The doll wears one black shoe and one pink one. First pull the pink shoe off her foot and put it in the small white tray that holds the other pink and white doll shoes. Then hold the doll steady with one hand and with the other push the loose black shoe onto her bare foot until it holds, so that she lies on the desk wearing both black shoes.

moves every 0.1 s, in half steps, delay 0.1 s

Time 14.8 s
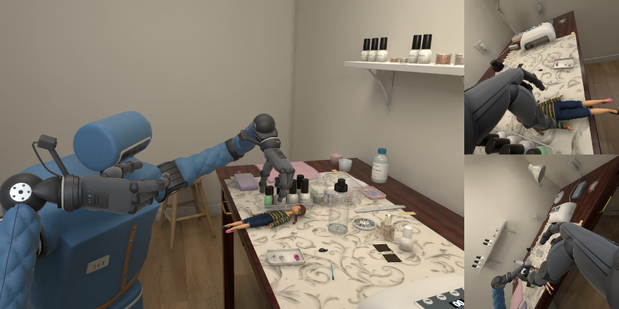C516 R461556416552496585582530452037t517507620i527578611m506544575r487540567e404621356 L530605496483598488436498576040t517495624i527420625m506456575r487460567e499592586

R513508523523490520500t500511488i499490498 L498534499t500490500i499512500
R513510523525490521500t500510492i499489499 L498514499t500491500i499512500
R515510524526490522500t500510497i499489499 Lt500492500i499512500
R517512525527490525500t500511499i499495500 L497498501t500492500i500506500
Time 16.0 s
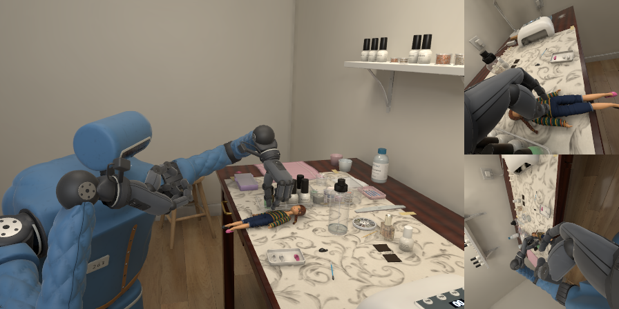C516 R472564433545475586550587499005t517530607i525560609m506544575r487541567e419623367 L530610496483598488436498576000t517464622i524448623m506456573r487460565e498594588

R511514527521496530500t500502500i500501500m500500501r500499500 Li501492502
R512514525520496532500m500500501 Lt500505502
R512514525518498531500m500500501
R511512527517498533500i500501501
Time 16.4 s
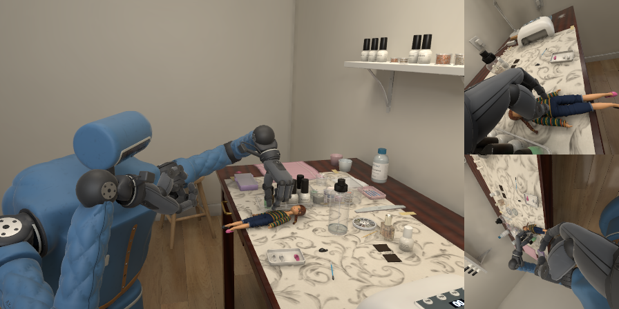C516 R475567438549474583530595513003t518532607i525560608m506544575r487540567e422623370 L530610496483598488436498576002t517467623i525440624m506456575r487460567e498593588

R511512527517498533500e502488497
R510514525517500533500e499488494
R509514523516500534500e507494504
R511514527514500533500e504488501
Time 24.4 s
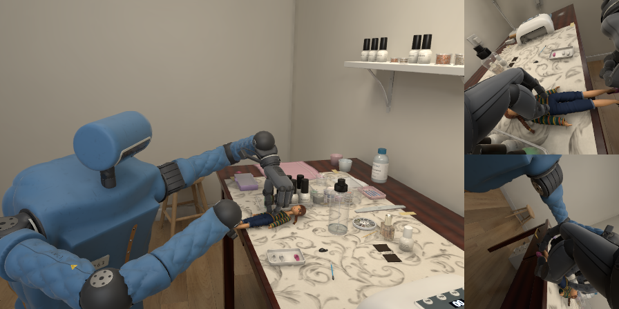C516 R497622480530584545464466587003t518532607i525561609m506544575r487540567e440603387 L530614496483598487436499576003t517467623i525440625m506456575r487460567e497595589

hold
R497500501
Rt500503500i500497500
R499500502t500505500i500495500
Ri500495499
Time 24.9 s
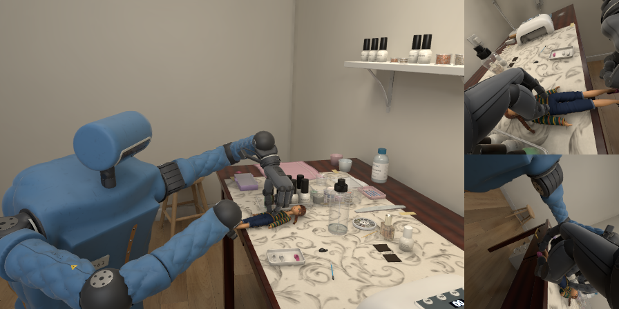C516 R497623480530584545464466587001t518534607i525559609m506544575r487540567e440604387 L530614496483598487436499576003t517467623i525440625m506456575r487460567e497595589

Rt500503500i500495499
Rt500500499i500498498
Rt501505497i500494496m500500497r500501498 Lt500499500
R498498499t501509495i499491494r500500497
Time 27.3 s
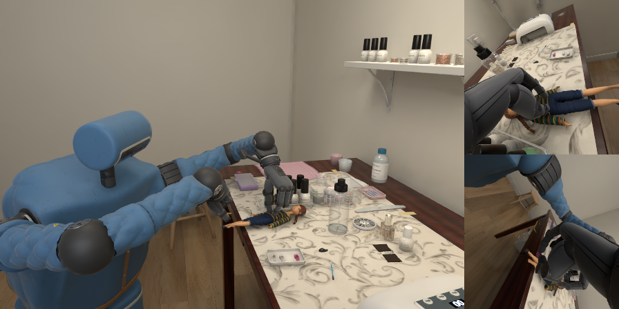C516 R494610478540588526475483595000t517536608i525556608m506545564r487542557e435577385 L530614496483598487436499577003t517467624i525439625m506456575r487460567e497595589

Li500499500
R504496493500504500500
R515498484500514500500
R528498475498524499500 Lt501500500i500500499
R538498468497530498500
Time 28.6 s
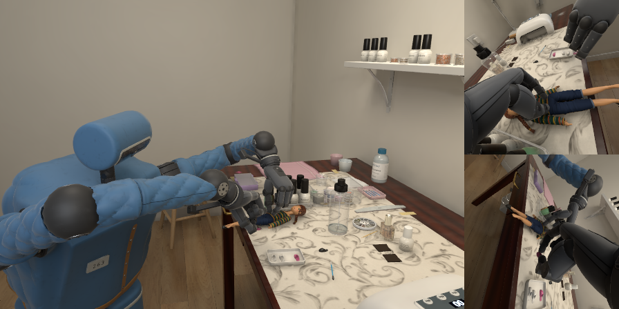C516 R517611459547588495534488593000t517536608i525556609m506545564r487542557e429559391 L530614496483598488436498576001t517467623i525442624m506456571r487460563e497595589

R544498462497536498500e506480535 Lm500500497r500499498
R544498462497534498500e514496530 Lr500499498
R544500462496534499500e519506529 Lm500500498
R543502464496536499500e516490551 Lm500500498r500499498
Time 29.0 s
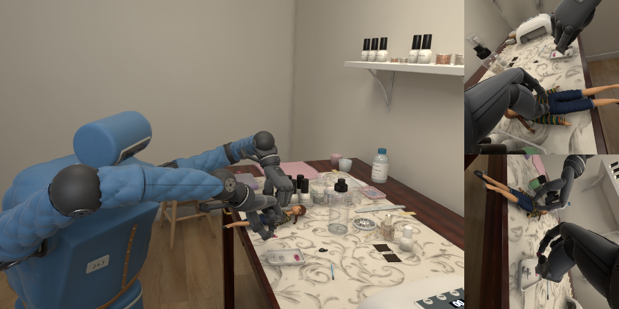C516 R526611451544588482555489583000t517536607i525556609m506545564r486543556e430555397 L530615496483598488436498576001t517467623i525442624m506456568r487459561e497595589

R537508469498534499500e508468582
R529514478498528499500e503466598 Lt500495499i500501500
R517516485497522498500e505480587
R505516492497516498500e502490566 Lt500496499
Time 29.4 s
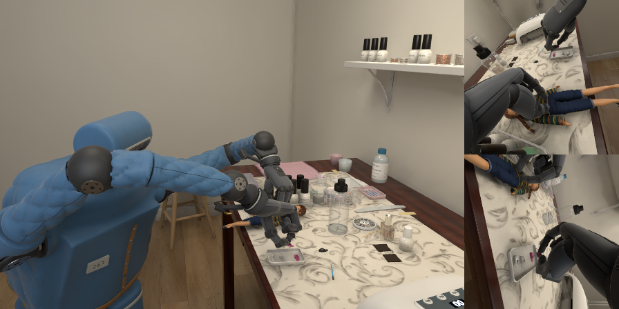C516 R535614443537587469575491566000t517536607i525556610m506545564r486543556e431549417 L530614496483598488436498576001t517466623i524442624m506456566r487458559e497595589

R499512497498510499500e506500542 Lt500497499i500500499m500500501r500500501
Re503504517 Lt500498499i500499500m500500502
Lt500498500i500498501r500501502
R496498499 Lt501495499i500501500m500500502
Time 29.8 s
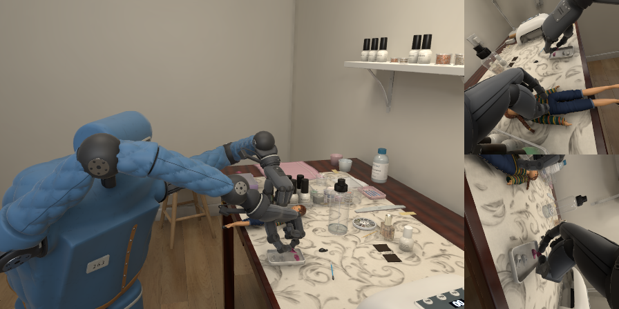C516 R536617442536587465579491561000t517536607i525556610m506545564r486543556e431547423 L530615496483598488436498576001t517466623i525442624m506456568r487458560e497595589

L497504501i500502499m500500501
R497504501 Lm500500499r500499499
R496514502 Lm500500498r500499498
R495520504 Lt500495499m500500498
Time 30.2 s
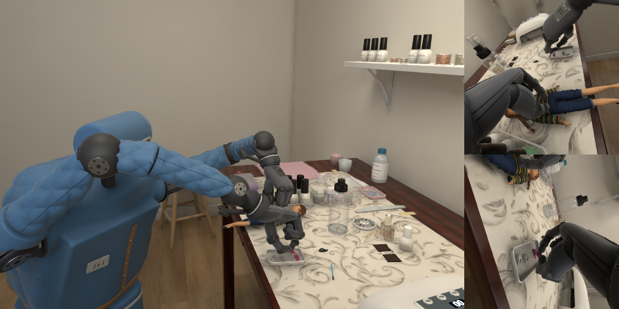C516 R536618443536587465579492561000t517536607i525556610m506545564r486543556e431548424 L530615496483598488436498576000t517466623i524443623m506456568r487458560e497595589

R496516502
R497512501501500498500
hold
R498502499t502505497i500495497
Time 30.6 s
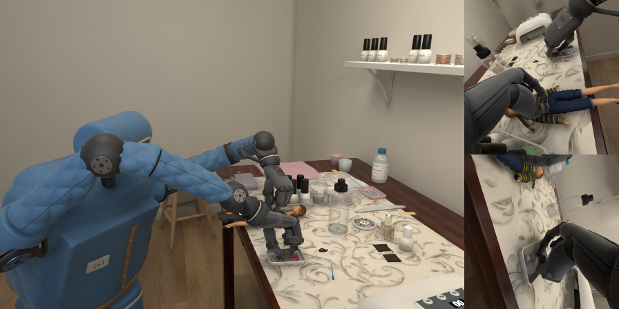C516 R536622443537587466579491561000t517536607i525556610m506545564r486543556e432548426 L530615496483598488436498576000t517465623i524444623m506456567r487458559e497595589

Rt500500501i500499500
Rt500499500i500501500 Lm500499499r500500499
Rt500498500i500502500
Rt500497499i500504500 Lm500500499
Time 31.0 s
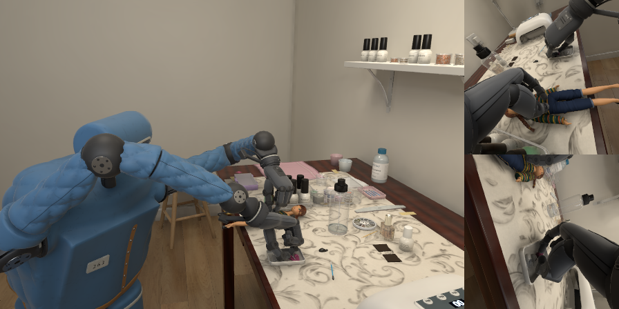C516 R536622443537587466579491561000t517535608i525557609m506545564r486543556e432548426 L530615496483598488436498576000t517465623i524444623m506455566r487458558e497595589

Rt500497500i500504500 Lt500497499
Ri500503500m500500501r500500501 Li500499501
Ri500502500m500500502r500499502 Lm500500501r500500501
R496492499
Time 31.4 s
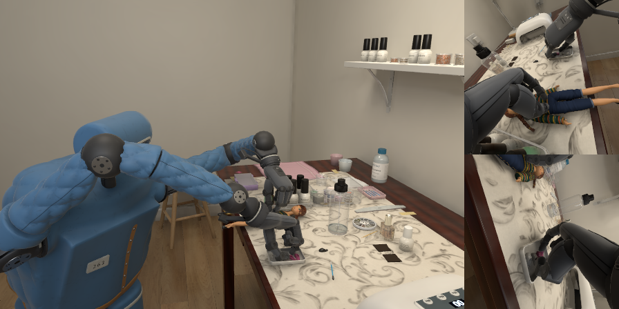C516 R536622443537587466579491561004t517532607i525560609m506545565r486543557e432548426 L530615496483598488436498576000t517465623i524444623m506456566r487458558e497595589

R496486499i500501500 L498506499
R498480499501494498500m500499503r500499503 Lt500498500i500497501m500500501r500500501
R498478499501486496500m500499505r500499505 L498504499t500499500m500500502
R501474503500480493500m500500506r500499505e504514436 Li500496501r500501502
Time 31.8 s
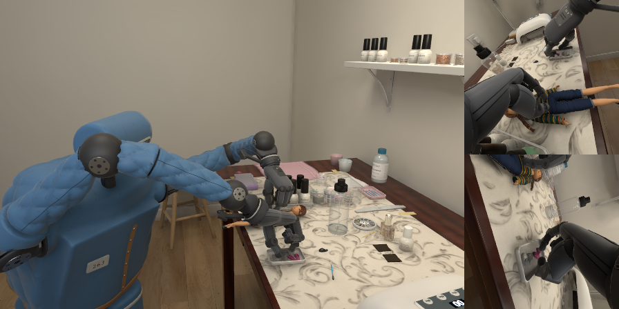C516 R536619443539586468575490565004t517532608i525561609m506544568r487541560e431548422 L530615496483598488436498576000t517465623i524444623m506456567r487458560e497595589

R509460508499472490500m500500506r500499505e508530415 Lt500500499m500501503r500501503
R523458513500468488500i500499500r500499504e524560408 Lt500501500i500496501
R537470520502468487500e538592417 Lt500499500m500500503r500500502
R547482524500468486500m500500501e549616444 L497504501t500496499i500500501m500500501
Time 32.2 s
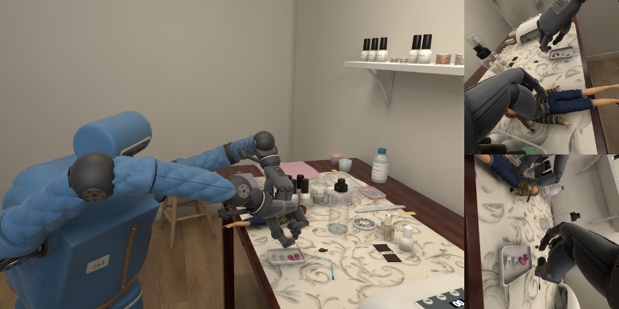C516 R541611447553582479557484580004t517532608i525561609m506544574r487540566e435559404 L530615496483598488436498576000t517466623i524443623m506457570r487459563e497595589

R548488525500468486500e553624475 Lt500495499i500501500m500500499r500500499
R545494522500470488500e546612506 Lm500500497r500499498
R537498520501474491500 Lr500500497
R523506515501478491500 Lt500496499m500500497r500499498
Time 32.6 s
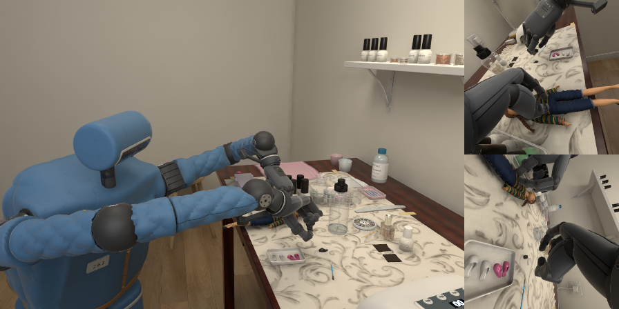C516 R552610452562578492537480591004t517532608i525560609m506544575r487540566e445581404 L530615496483598488436499576000t517466623i524443624m506456568r487459561e497595589

R509512508501484491500 Lt500497499i500499500
R500510500 Lm500499500
R497502498499498497500 Lt500498499m500500501
Lt501496499i500501500
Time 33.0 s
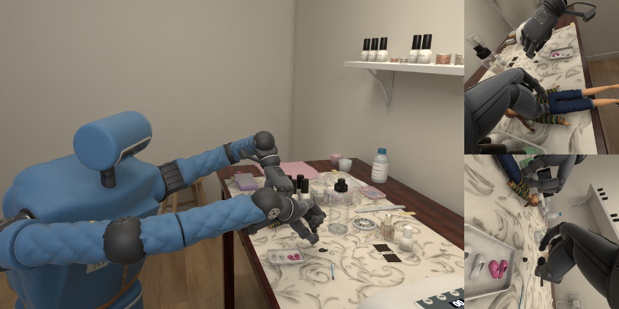C516 R554612453566575497529479593004t517532608i525560609m506544575r487540566e446586405 L530615496483598488436498576000t517465623i525442623m506456567r487458560e497595589

Lt501495499i500502500
Lm500500499
hold
R496498502
R494498501 Lr500500499
Lt500497499i500500499
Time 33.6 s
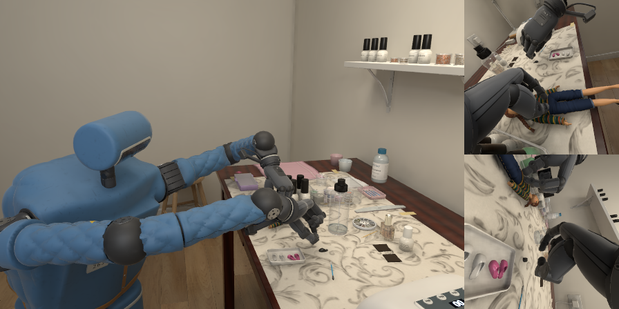C516 R554612453566575497529479593004t517532608i525560609m506544575r487540566e446586404 L530614496483598487436499576000t517465623i524442624m506456567r487458560e496595589

R496496499 Lt500498499i500499500r500501500
Lt500499500m500500501r500501501
Lt500496499i500501500
R498498499 Li500502500
R507506497500498500500
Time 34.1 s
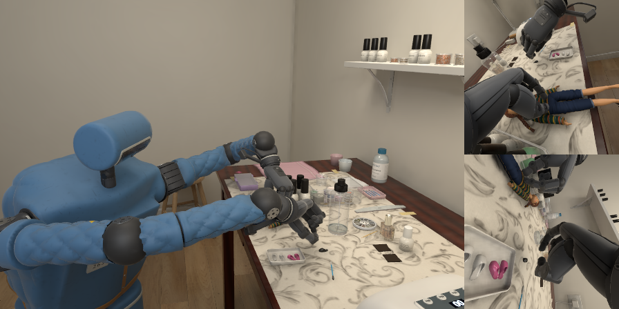C516 R554612453566575497529479593004t517532608i525560609m506544575r487540566e446586405 L530615496483598488436498576000t517465623i524442623m506456568r487459560e497595589

R517516497
R518524498
R517526497500500500500 Lm500500499r500499499
R509526497
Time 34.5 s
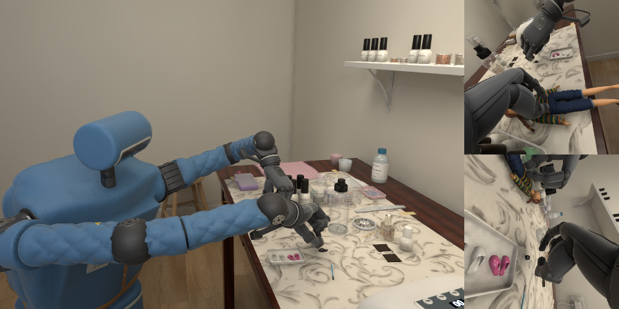C516 R558617453566575497528479593004t517532608i525560609m506544575r487540566e449591412 L530615496483598487436499576000t517465623i524443624m506456568r487459560e497595589

R500524500 Lt500497499i500500499
R496518499 Li500499500
R494512498 Lr500500501
R493508500 Lt501496499i500502500
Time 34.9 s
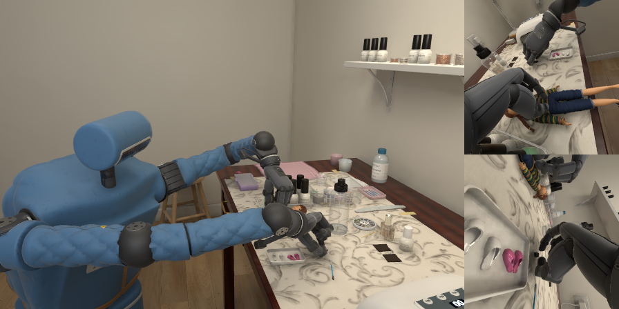C516 R559622452566575497528479593004t517532608i525560609m506544575r487540566e449594412 L530615496483598488436498576000t517465623i525442623m506456567r487458559e497595589

R494504501 Lm500500501
R496502499
Rt501500500 L497506501
Ri500501500 Lt501495499i500503499m500500499r500500499
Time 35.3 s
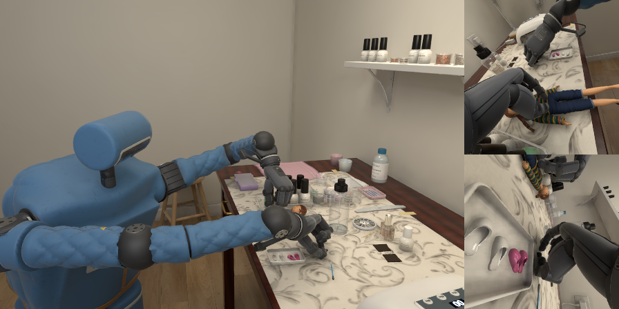C516 R559623452566575497528478593003t517532607i525560609m506544575r487540566e449594412 L530615496483598487436499576000t517465623i524443624m506456568r487458560e496595589

Lt501494499m500499498r500500498
Lt501495499
R494498501 Li500501500m500499498
R494494501 Lt500497499m500500499
Rt501500501 Lt500498500i500499501m500501500
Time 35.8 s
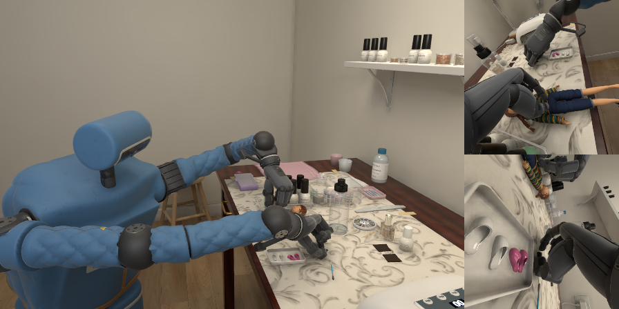C516 R559623452566575497528479593003t517532607i525561609m506544575r487540566e449594412 L530615496483598488436498576000t517464623i524444623m506455565r487458558e497595589

Lt500499500i500498501m500501502r500500502
Rt500502500i500497500 Lt500501500i500497501m500501503r500501503
Rt500505500i500495500 Lt500499500m500500504r500501503
Li500496501r500501503
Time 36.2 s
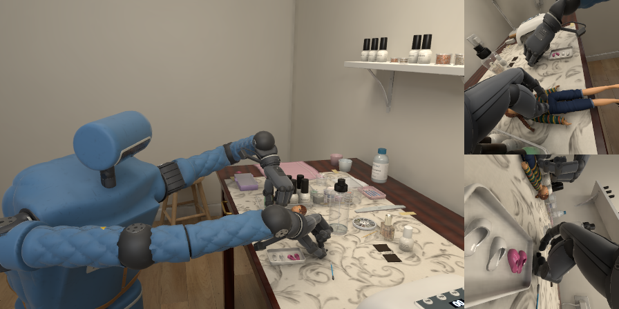C516 R559622453566575497528479593002t518533608i525560609m506544575r487540566e449594412 L530615496483598488436498576000t517465623i524445623m506456567r487459560e497595589

Rt500504500i500495500 Lm500500503
Rt500499499i500498499 Lt500500501m500500503r500500502
R496498499t501503497i500496497m500500499r500501499 Lr500500502
Rt501507496i499493495m500500497r500500497 Lt500501500i500497501m500500502
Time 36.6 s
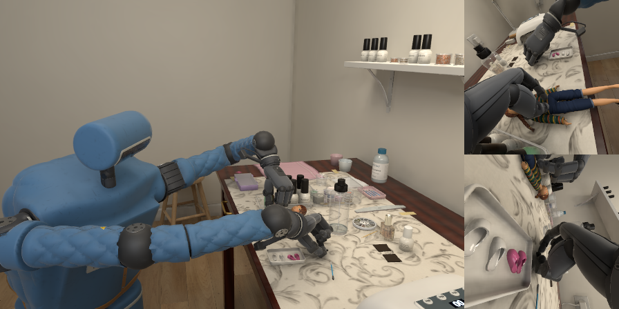C516 R559622453566575497528479593000t517535608i525556609m506544574r487540566e449594413 L530614496483598488436498576000t517465624i524443623m506456571r487459563e497595589

Rt501509496i499492495 L497506498
Rm500500497r500500497 Li500497501r500500501
Rt502509496m500500497r500500497 Lm500500501
Ri499491495m500500497r500500497
